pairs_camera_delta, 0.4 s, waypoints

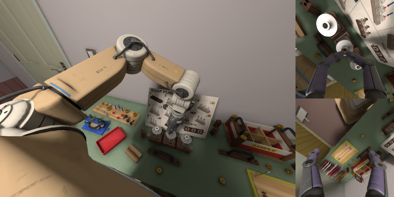R 408 244 126, 0 74 67, -38 -62 69, 126, tips 0 -74 146, 0 74 147. L 134 174 534, 0 74 67, 79 -41 45, 5, tips 0 11 145, 0 -10 146. Base. Head 38 42. Camera 622, 0 -74 -67

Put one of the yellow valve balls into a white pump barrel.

R: position x=+0 y=+0 z=+0 thumb thumb_x=+0 thumb_y=+0 thumb_z=+0 index index_x=+0 index_y=+0 index_z=+0 | L: position x=+0 y=+6 z=+6 grip=-5 thumb thumb_x=+0 thumb_y=-2 thumb_z=-1 index index_x=+0 index_y=+3 index_z=-1 | base forward=+0 left=+0 turn_left=+0.0
